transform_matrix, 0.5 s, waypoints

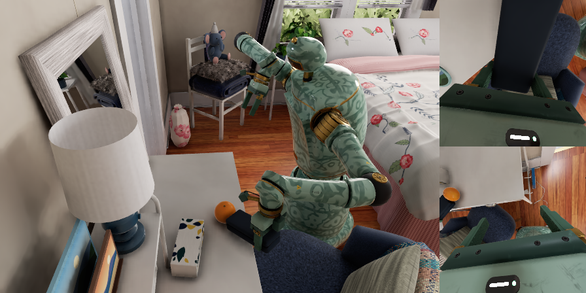R 418 4 219, 40 23 -89, 10 -97 -21, 110. L 446 557 62, -2 3 -100, -78 -63 -1, 71. Camera 644 1112 797, -8 -82 -57, -100 9 1
right matrix: 0.911 0.102 0.401 0.418 0.007 -0.972 0.233 0.004 0.413 -0.210 -0.886 0.219; gripper: 0.110
left matrix: 0.626 -0.780 -0.017 0.446 -0.779 -0.626 0.030 0.557 -0.034 -0.006 -0.999 0.062; gripper: 0.071

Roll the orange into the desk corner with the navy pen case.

right matrix: 0.911 0.102 0.400 0.419 0.006 -0.972 0.233 0.004 0.413 -0.210 -0.886 0.218
left matrix: 0.623 -0.782 -0.009 0.466 -0.782 -0.623 0.028 0.532 -0.028 -0.010 -1.000 0.062; gripper: 0.062
